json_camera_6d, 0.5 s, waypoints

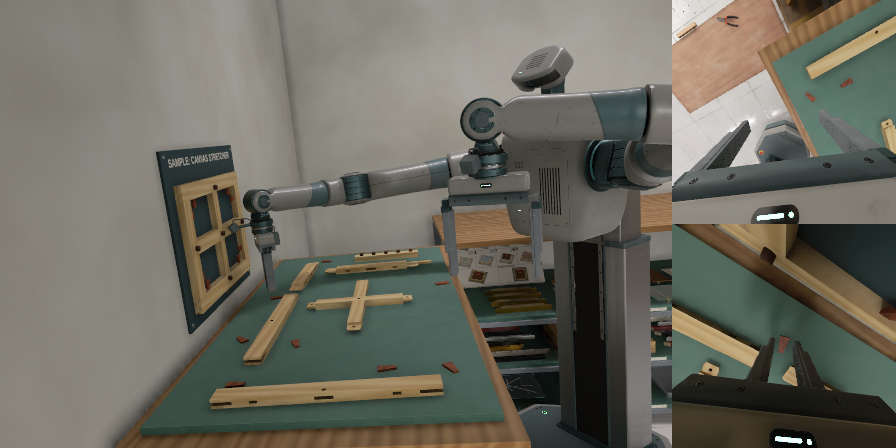R -196 186 1481, 13 98 17, -26 -14 96, 33. L 278 79 861, 12 98 18, -89 3 45, 128. Base. Camera 1314, -12 -98 -17
{"right": {"position": [-0.196, 0.186, 1.481], "rotation": [-0.957, 0.164, -0.238, -0.260, -0.135, 0.956], "gripper": 0.033}, "left": {"position": [0.278, 0.079, 0.861], "rotation": [-0.430, 0.213, -0.878, -0.895, 0.031, 0.445], "gripper": 0.128}, "base": [0.000, 0.000, 0.000]}

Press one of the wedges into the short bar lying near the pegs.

{"right": {"position": [-0.197, 0.189, 1.484], "rotation": [-0.958, 0.158, -0.238, -0.260, -0.137, 0.956], "gripper": 0.033}, "left": {"position": [0.278, 0.079, 0.862], "rotation": [-0.430, 0.212, -0.878, -0.895, 0.032, 0.446], "gripper": 0.128}, "base": [0.000, 0.000, 0.000]}
